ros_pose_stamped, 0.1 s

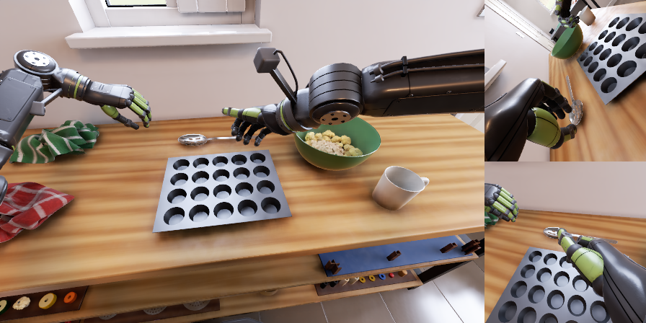R 441 -33 164, -6 64 -77, 99 -3 -11, 0, tips 64 96 79, 23 80 105, 4 84 111, -13 78 106, -32 69 91. L 621 222 128, 20 -29 -94, 7 96 -28, 17, tips 15 -31 124, 21 -65 125, 4 -62 125, -13 -63 122, -28 -64 109. Base. Head -7 43. Camera 105 -9 435, 72 -9 -68, -12 -99 0
right_pose: {position: {x: 0.4407, y: -0.0333, z: 0.1642}, orientation: {x: -0.685, y: -0.643, z: -0.208, w: 0.272}}
right_gripper: {position: 0.0000}
right_thumb: {thumb_x: 0.0644, thumb_y: 0.0955, thumb_z: 0.0794}
right_index: {index_x: 0.0232, index_y: 0.0803, index_z: 0.1047}
right_middle: {middle_x: 0.0044, middle_y: 0.0845, middle_z: 0.1114}
right_ring: {ring_x: -0.0131, ring_y: 0.0782, ring_z: 0.1061}
right_little: {little_x: -0.0318, little_y: 0.0686, little_z: 0.0913}
left_pose: {position: {x: 0.6209, y: 0.2217, z: 0.1277}, orientation: {x: 0.021, y: 0.983, z: -0.145, w: 0.106}}
left_gripper: {position: 0.0174}
left_thumb: {thumb_x: 0.0149, thumb_y: -0.0309, thumb_z: 0.1242}
left_index: {index_x: 0.0207, index_y: -0.0646, index_z: 0.1250}
left_middle: {middle_x: 0.0040, middle_y: -0.0619, middle_z: 0.1252}
left_ring: {ring_x: -0.0126, ring_y: -0.0628, ring_z: 0.1216}
left_little: {little_x: -0.0276, little_y: -0.0642, little_z: 0.1092}
base: {forward: 0.0000, left: 0.0000, turn_left: 0.000}
head: {pan: -0.121, tilt: 0.750}

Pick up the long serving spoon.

right_pose: {position: {x: 0.4733, y: -0.0364, z: 0.1575}, orientation: {x: -0.698, y: -0.663, z: -0.179, w: 0.206}}
right_index: {index_x: 0.0232, index_y: 0.0802, index_z: 0.1046}
right_middle: {middle_x: 0.0044, middle_y: 0.0843, middle_z: 0.1114}
right_ring: {ring_x: -0.0134, ring_y: 0.0783, ring_z: 0.1064}
right_little: {little_x: -0.0313, little_y: 0.0686, little_z: 0.0908}
left_pose: {position: {x: 0.6418, y: 0.1909, z: 0.1035}, orientation: {x: -0.028, y: 0.985, z: -0.127, w: 0.110}}
left_gripper: {position: 0.0109}
left_thumb: {thumb_x: 0.0149, thumb_y: -0.0344, thumb_z: 0.1242}
left_index: {index_x: 0.0207, index_y: -0.0606, index_z: 0.1250}
left_middle: {middle_x: 0.0040, middle_y: -0.0570, middle_z: 0.1252}
left_ring: {ring_x: -0.0126, ring_y: -0.0578, ring_z: 0.1216}
left_little: {little_x: -0.0276, little_y: -0.0593, little_z: 0.1092}
base: {forward: -0.0001, left: 0.0000, turn_left: 0.000}
